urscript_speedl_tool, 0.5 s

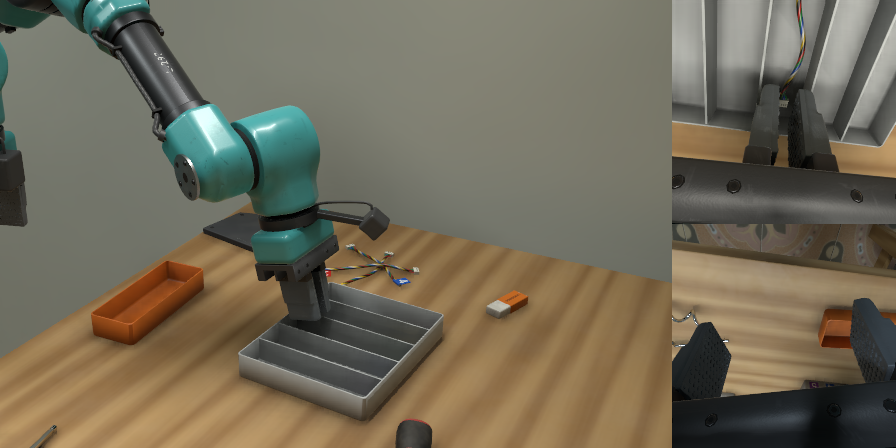R -373 382 827, 0 100 0, 15 0 99, 94. L -24 480 853, 21 97 -12, -50 0 -87, 12. Camera 1352, 1 40 91, 100 -2 0

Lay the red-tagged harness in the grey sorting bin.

speedl(in_tool([0.000, 0.000, 0.000, 0.00, 0.00, 0.00]), a=5) # right
rq_move(0) # right
speedl(in_tool([0.014, -0.189, -0.053, 0.20, 0.22, -0.43]), a=5) # left
rq_move(176) # left
